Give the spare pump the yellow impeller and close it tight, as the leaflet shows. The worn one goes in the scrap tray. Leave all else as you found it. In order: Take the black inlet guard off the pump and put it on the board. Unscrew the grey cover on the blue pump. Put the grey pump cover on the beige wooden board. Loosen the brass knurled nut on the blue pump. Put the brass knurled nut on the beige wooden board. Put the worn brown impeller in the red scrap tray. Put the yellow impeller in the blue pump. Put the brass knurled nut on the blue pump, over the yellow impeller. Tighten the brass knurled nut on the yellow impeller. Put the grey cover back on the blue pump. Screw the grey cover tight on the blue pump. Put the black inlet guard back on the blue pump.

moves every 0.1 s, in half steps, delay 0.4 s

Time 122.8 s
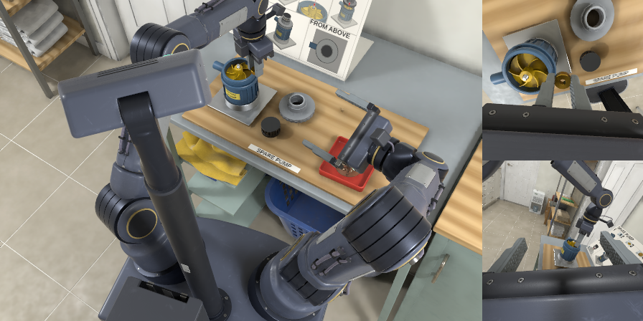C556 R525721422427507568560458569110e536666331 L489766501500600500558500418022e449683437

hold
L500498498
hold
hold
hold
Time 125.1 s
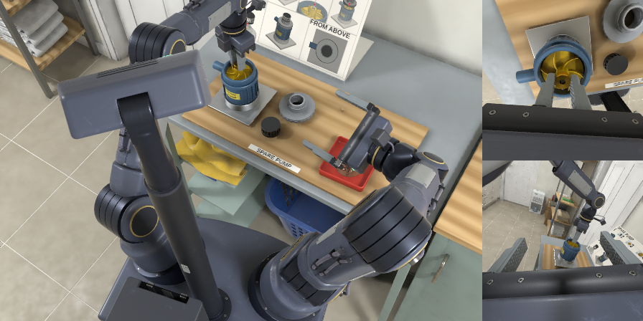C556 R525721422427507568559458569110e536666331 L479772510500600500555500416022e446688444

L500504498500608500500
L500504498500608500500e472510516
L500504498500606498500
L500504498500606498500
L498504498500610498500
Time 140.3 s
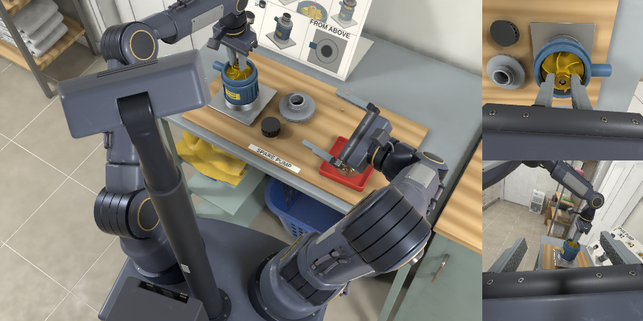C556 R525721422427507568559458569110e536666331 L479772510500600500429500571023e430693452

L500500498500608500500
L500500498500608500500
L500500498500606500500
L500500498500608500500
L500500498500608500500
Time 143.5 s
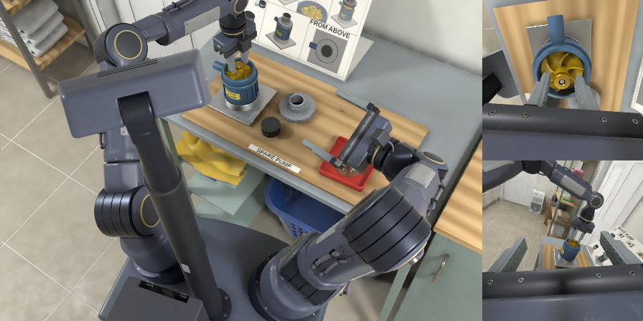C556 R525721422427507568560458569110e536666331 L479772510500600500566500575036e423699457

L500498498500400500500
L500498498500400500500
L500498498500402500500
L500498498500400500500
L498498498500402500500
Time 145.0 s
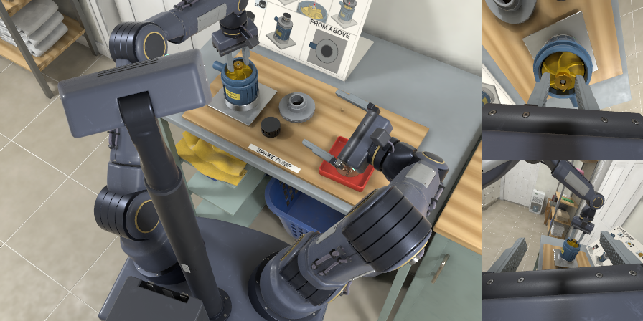C556 R525721422427507568559458569110e536666331 L479772510500600500415500447036e435691449

L498498498500500500500
hold
hold
hold
hold
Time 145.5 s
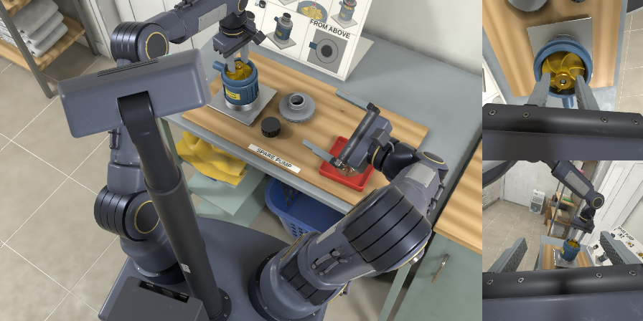C556 R525721422427507568559458569110e536666331 L479772510500600501426500433036e436690448

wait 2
L500500498500542500500
L500500498500584500500
L500500498500596500500
L500500498500598500500
L500500498500600500500
L498500498500600500500
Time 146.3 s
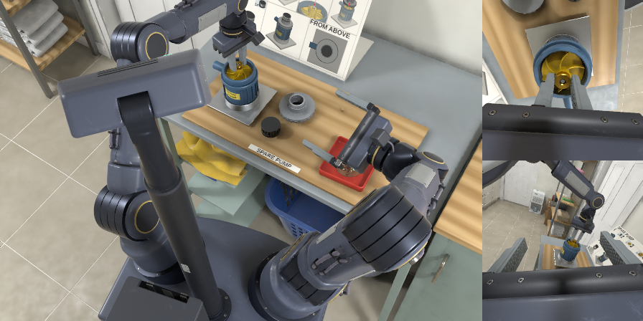C556 R525721422427507568559458569110e536666331 L479772510500600500418500443024e436690449

L498500498500600500500
L498500498500600500500
L498500498500600500500
L498500498500600500500e482516512
L498500498500598500500
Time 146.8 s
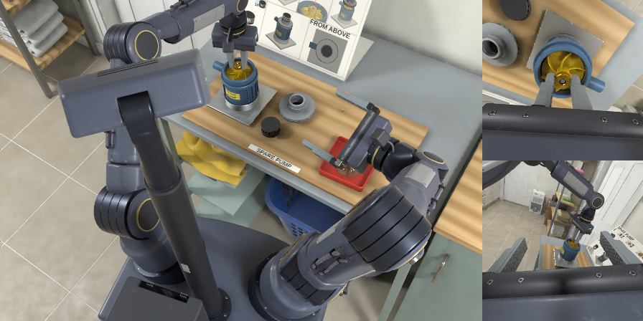C556 R525721422427507568559458569110e536666331 L479772510500600500405500532024e431692451

L498500498500598500500
L498500498500600500500
L498500498500598500500
L496500499500598500500
L496500501502598500500
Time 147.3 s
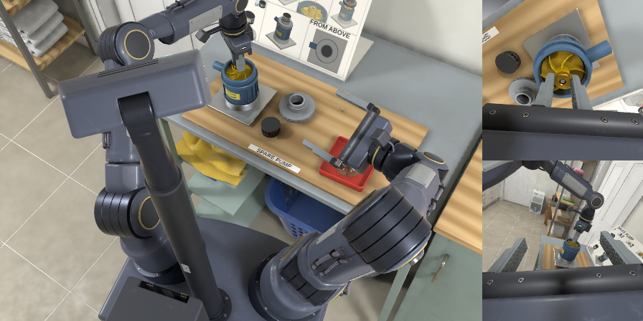C556 R525721422427507568560458569110e536667331 L480772510500600500471500596024e427696454

L496500501502598500500e484518513
L496500501500598502500
L498500500502598500500
L498500500502598500500
L500500498500586500500
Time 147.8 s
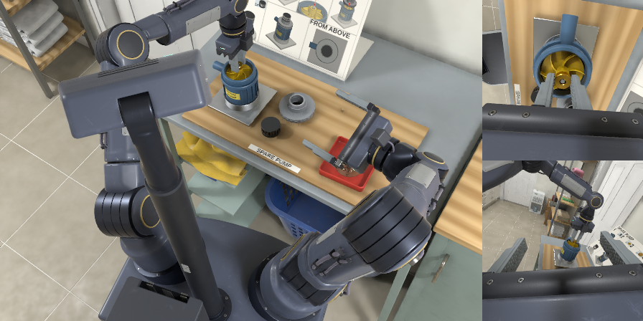C556 R525721422427507568560458569110e536666331 L480773510501600500561500579024e424699456

L500500498500574500500
L498500498500566500500
L497500496500562500500
L497500496500538500500
L498498498500514500500
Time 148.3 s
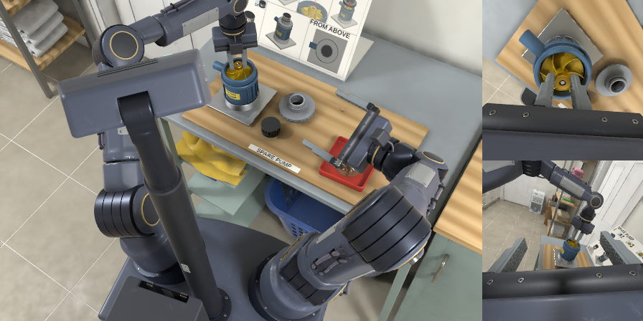C556 R525721422427507568559458569110e536666331 L479773510500600500600500502023e421702459

hold
hold
L498498498500502500518
hold
hold
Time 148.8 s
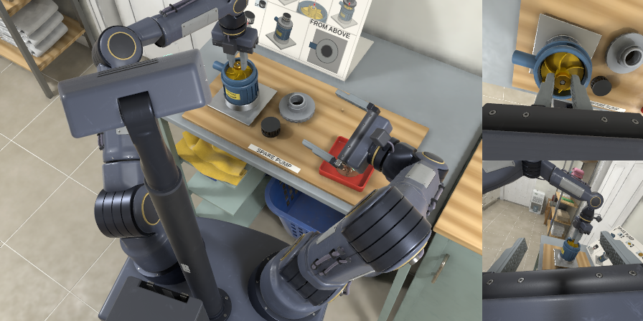C556 R525721422427507568559458569110e536666331 L479773510500600500592500461024e420704460

hold
hold
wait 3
L502472498502492500500
L507448497502484500534
L530454488500476500500
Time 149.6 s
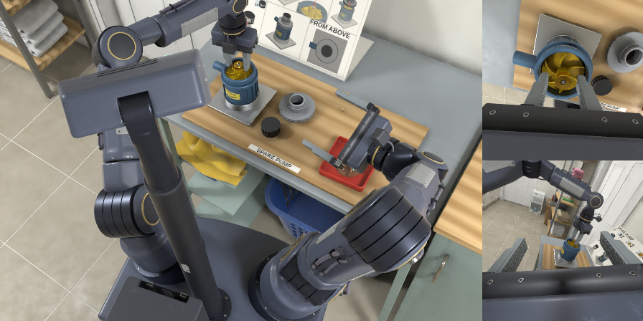C556 R525721422427507568559458569110e536666331 L479773510500600500592500461042e420704460

L553474481500470500500
L570490480500468500500e552510504
L579496476500468500500e560514505
L581498476500468500500
L577500477500468500500
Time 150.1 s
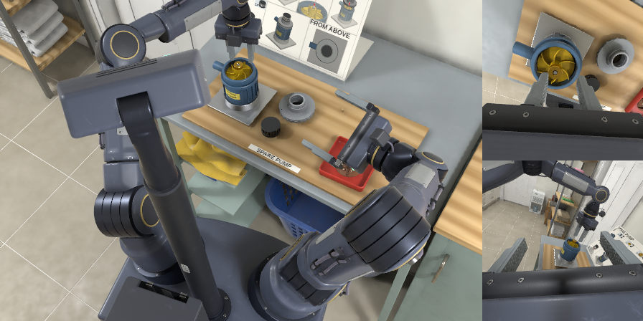C556 R525721422427507568559458569110e536666331 L484764509500600500597500474046e422701458

L569508478500466500500
L563514480500466500500
L552526484500468500500
L542536488502468500500
L531548490502468500500
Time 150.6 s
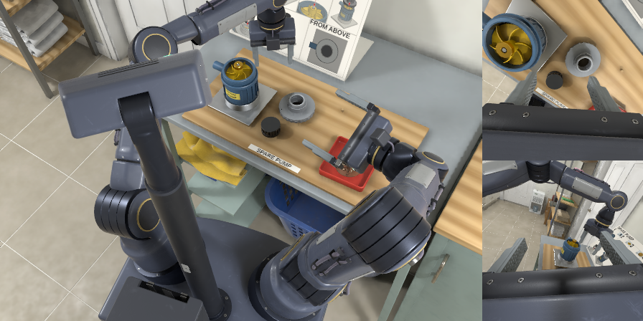C556 R525721422427507568559458569110e536667331 L505764502500600500600500505076e439703458

L521558492500468498500
L511564496500468498500
L504566497500472500500
L500556498500478500500
L498540498502484500500
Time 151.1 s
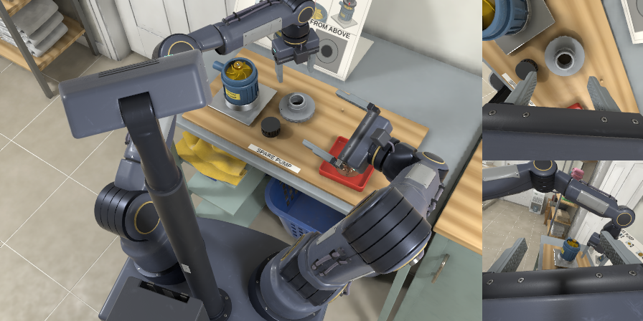C556 R525721422427507568560458569110e536667331 L518774499499600500593500537076e451708457

L498520498502492498500
hold
L498498498500500500500
L498498498
L498504498
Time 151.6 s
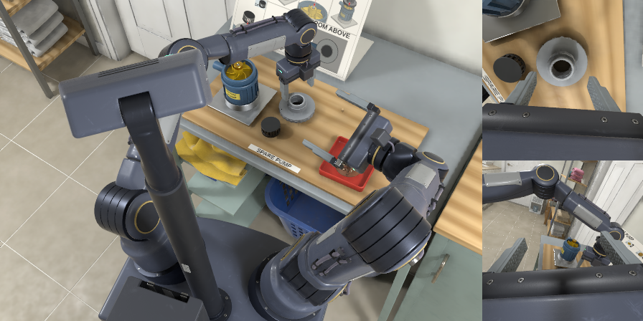C556 R525721422427507568560458569110e536667331 L519789498500600501583500556076e453714459

L496524499
L496544499e498528513
L496550499e500528512
L496544499500500500500e504524509
L498532498
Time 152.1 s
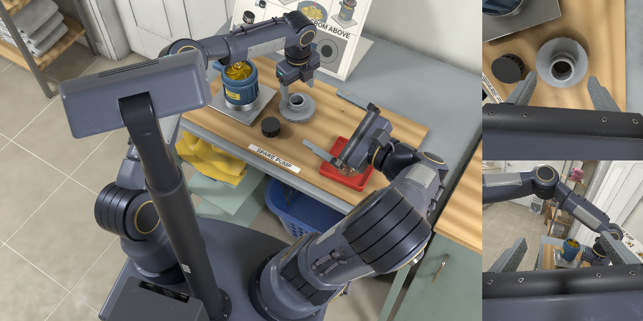C556 R525721422427507568560458569110e536667331 L519790498500600501583500556076e453714459

L498522498
L498510498
hold
hold
L498498498500500500460
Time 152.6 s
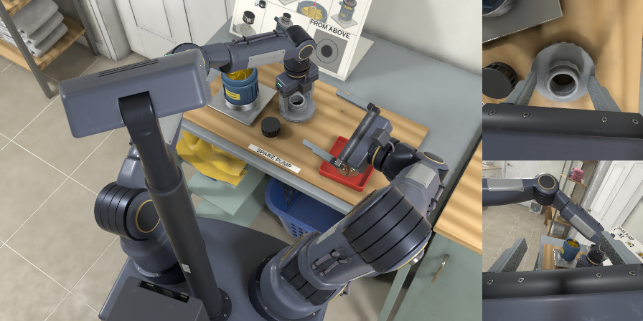C556 R525721422427507568560458569110e536666331 L518802498500600500583500556076e453720461

L498498498500500500460
L500498498500500500460
L500498498500500500460
L498498498500500500460
L498498498500500500490
L498498498500500500490
L498498498500500500490
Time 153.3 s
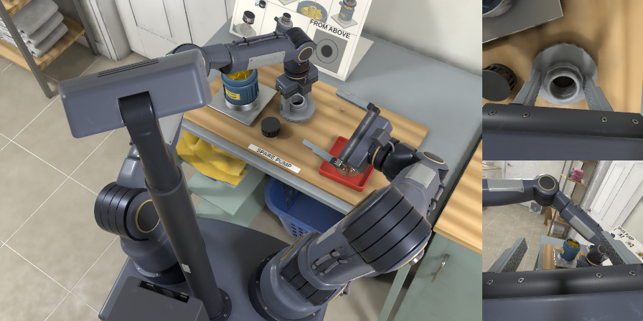C556 R525721422427507568560458569110e536666331 L518803498500600500583500556056e453721462

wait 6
L498498500
hold
hold
hold
L498472498500490500500
L498444498500478500500
L498420498500472498500
L498410498500468498500
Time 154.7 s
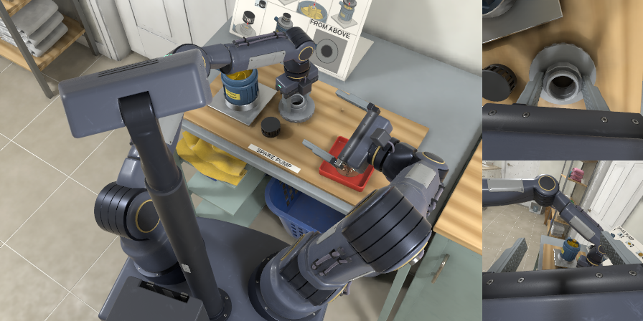C556 R525721422427507568560458569110e536666331 L518803499499600500583500556055e453721462

L498402498500464500500
L498404498500464500500
L492410500500464500500
L482420503500464500500
L467438507500464500500
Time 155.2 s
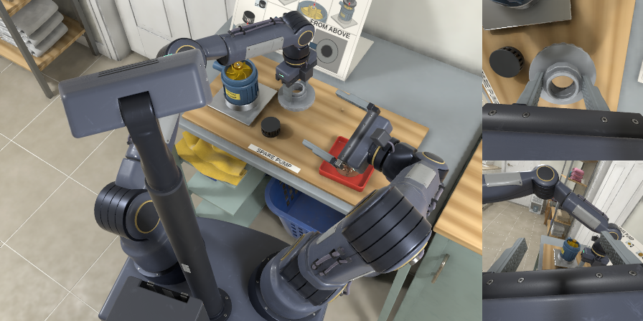C556 R525721422427507568559458569110e536666331 L518788499500600500570500572055e452713459

L451456512500464500500
L434474515500464500500
L422488519500466500500e442482503
L414498521498466500500
L412502521498464500500
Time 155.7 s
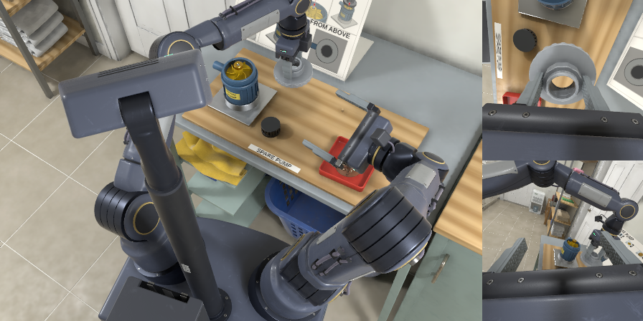C556 R525721422427507568560458569110e536666331 L515765500500600500541500591055e450703454

L416502520500466500500
L420502518500470500500
L436502515500476500500
L455500511500482500500
L476498505
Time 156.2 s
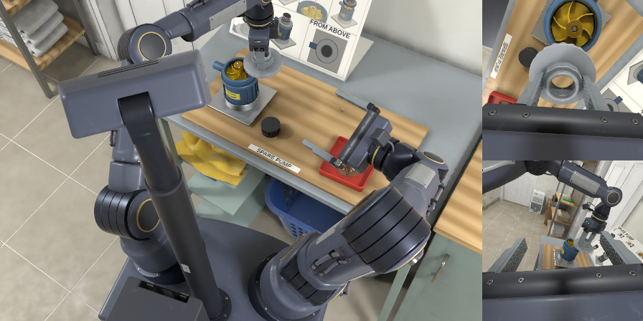C556 R525721422427507568559458569110e536667331 L494763506500600500508500600055e435697454

hold
hold
hold
hold
L498510498
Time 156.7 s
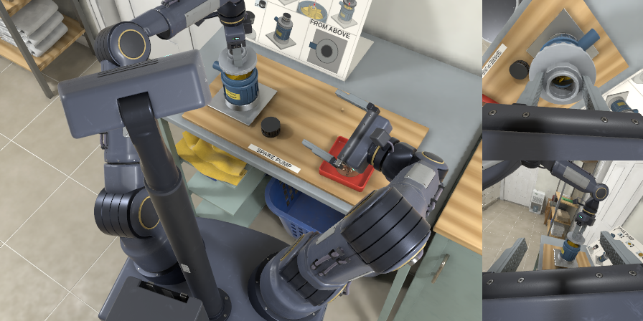C556 R525721422427507568559458569110e536667331 L479763510500600500488500599055e426694453

L500522498
L500526498
L500526498502498500500
L498520498
L497512496
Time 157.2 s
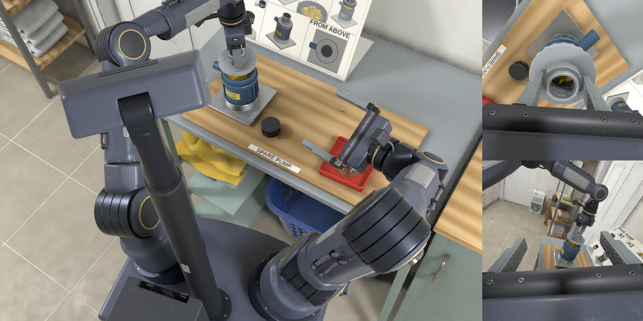C556 R525721422427507568559458569110e536667331 L479765510500600500488500599055e426695453

L500508498
L500508498
L500508498
L498506498
hold
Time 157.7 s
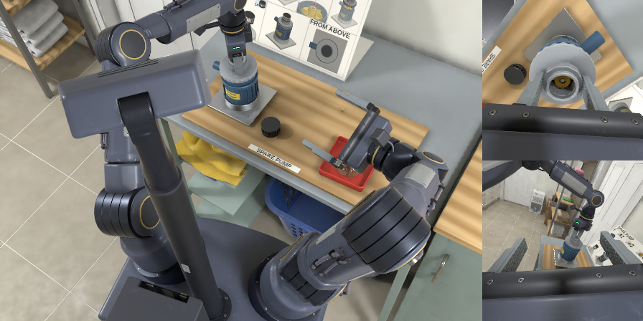C556 R525721422427507568559458569110e536667331 L479771510500600500487500599055e425696454

hold
L498504498500546500500
L498504498500590500500
L498504498500604500500
L500502498500604502500e487520515
L500502498500608502500
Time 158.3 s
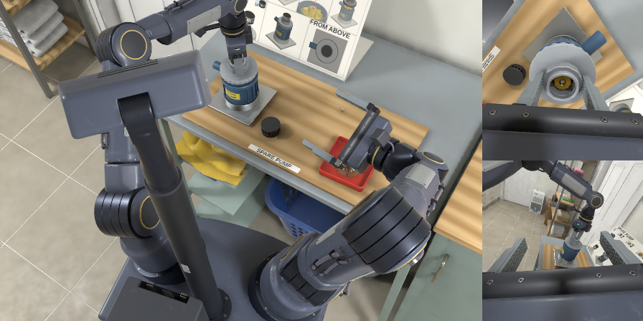C556 R525721422427507568560458569110e536667331 L479772510500600500487500599055e426696455

L500502498500606500500
L500502498500606500500
L500502498500608500500
L500502498500606500500
L500502498500604500500
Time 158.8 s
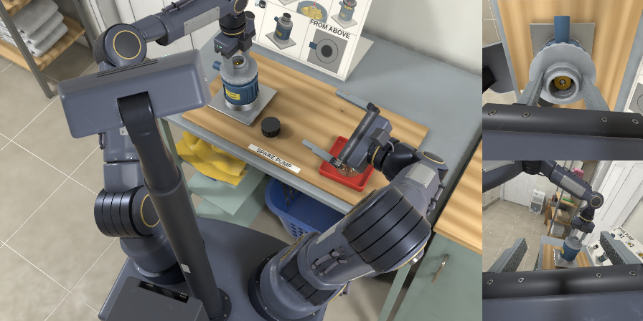C556 R525721422427507568559458569110e536666331 L479772510500600500572500569055e422700458

L500502498500606500500
L500502498500600500515e490520510
L500502498500562500500
hold
hold
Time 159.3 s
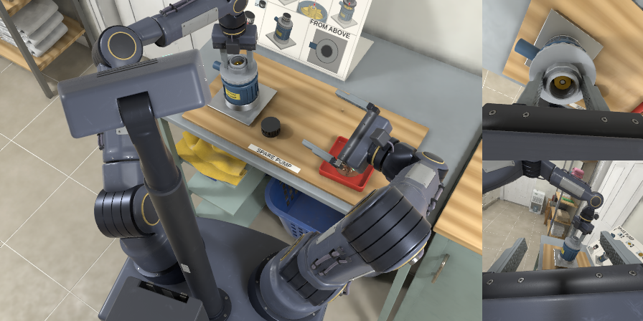C556 R525721422427507568559458569110e536666331 L479772510500600500597500477055e420704460

hold
hold
hold
hold
hold
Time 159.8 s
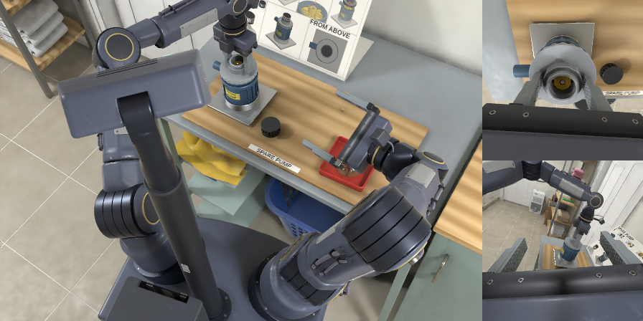C556 R525721422427507568559458569110e536666331 L479773510500600500576500435068e418706461

hold
hold
L499498496
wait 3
L500498498500458500500
L500498498500414500500
L500498498500398500500
L498498498500398500500
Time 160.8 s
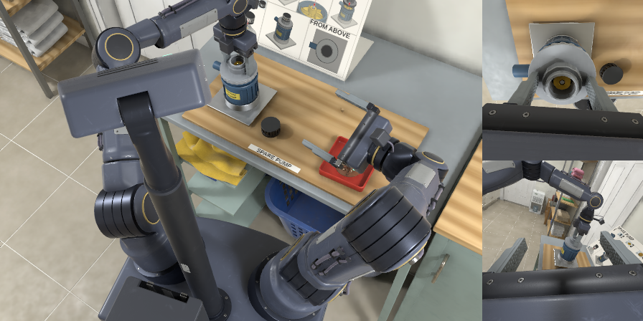C556 R525721422427507568559458569110e536666331 L479773510500600500576500435070e418706461

L498498498500396500500e509490494
L500498498500398500500
L500498498500396500500
L498498498500400500500
L498498498500398500500
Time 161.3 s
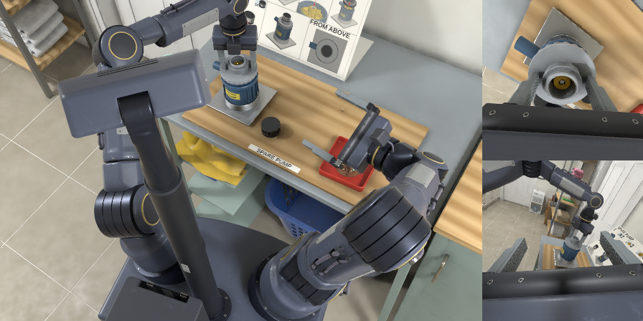C556 R525721422427507568559458569110e536666331 L479773510500600500600500500070e420703459

L500498498500400500500
L500498498500396502500e511492496
L500498498500398500500
L498498500500398500500
L498498498500398500500
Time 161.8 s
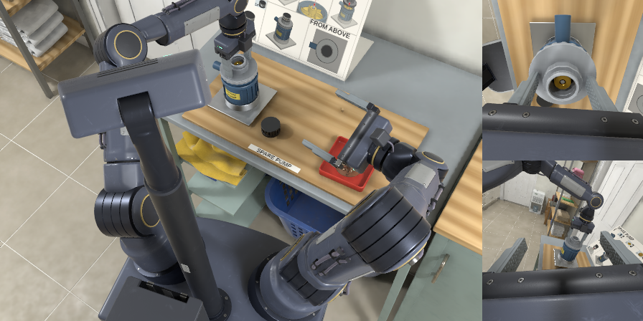C556 R525721422427507568559458569110e536667331 L479773510500600500556500583070e423699457

L500498498500396500500
L500498498500400500500
L498498498500398500500
L498498498500396500500
L500498498500398500500
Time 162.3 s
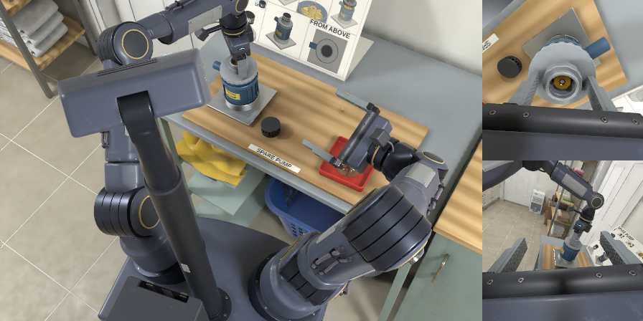C556 R525721422427507568559458569110e536666331 L479773510500600500461500592070e427696455

L500498498502398500500
L500498498502396500500e513494493
L498498498500396500500
L498498498500396500500
L498498498500398500500
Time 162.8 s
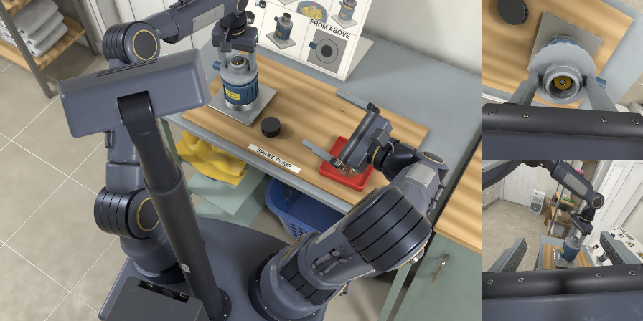C556 R525721422427507568559458569110e536666331 L479773510500600500402500520070e432693452

L500498498500400500500
L500498498500396500500
L498498498500398500500
L498498498502404500500
L500498498502440500500
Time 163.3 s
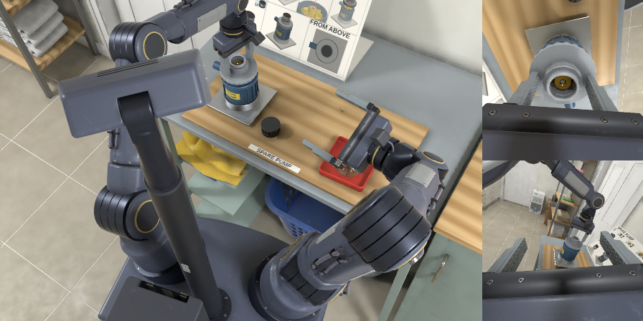C556 R525721422427507568559458569110e536666331 L479772510500600500429500430070e436690449

L498498498500480500500
hold
L498500498500502500460
L500500498500502500460
L500498498500500500460
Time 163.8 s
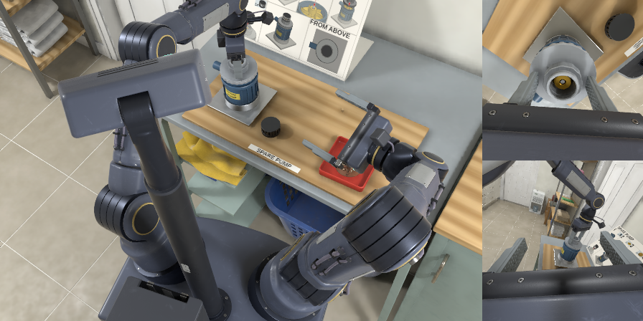C556 R525721422427507568559458569110e536666331 L479772510500600500506500400070e441689446

hold
L500498498500500500460
L498498498500500500490
L498498498500500500490
L498498498500500500490
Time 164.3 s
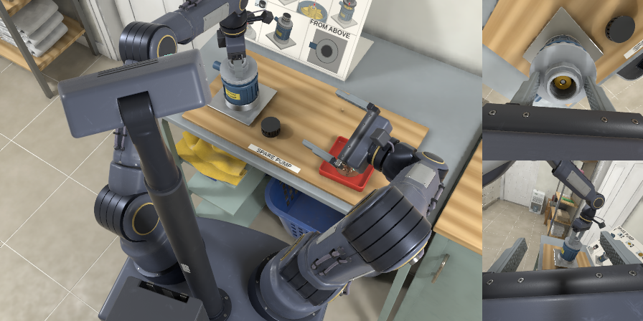C556 R525721422427507568559458569110e536666331 L479772510500600500507500400059e441689446

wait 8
L498498498500544500500
L498498498500588500500
L498498498500602500500
L498498498500600500500e474510513
L498498498500604500500
L498498498500602500500
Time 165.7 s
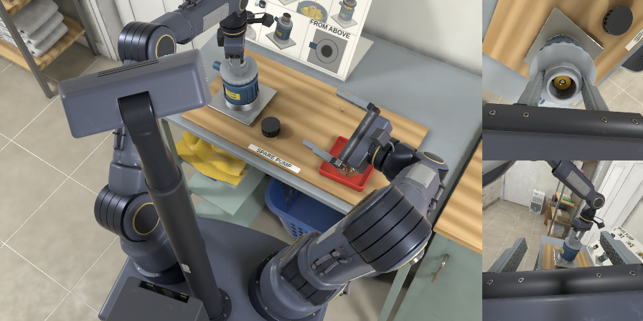C556 R525721422427507568559458569110e536666331 L479772510500600500483500401054e440689447

L498498498500604500500
L498498498500602500500
L498498498498600500500
L498498498498602500500
L498498498500602500500
